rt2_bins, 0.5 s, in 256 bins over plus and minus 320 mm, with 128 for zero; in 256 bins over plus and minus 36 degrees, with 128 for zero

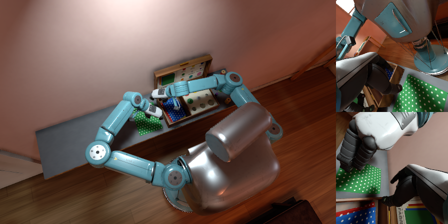R 499 122 142, 11 -7 -99, 57 82 0, 31, tips 15 15 124, 15 78 126, 6 43 74. L 405 183 143, 5 -4 -100, 50 87 -1, 30, tips 15 -16 124, 15 -78 126, 7 -44 74. Base. Camera 69 347 1136, 32 -23 -92, -40 -91 9

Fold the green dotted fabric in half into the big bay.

0 125 134 122 133 134 68 173 128 128 128 128 128 128 128 128 128 134 144 122 124 124 68 174 128 128 128 128 128 128 128 128 128 128 128 128
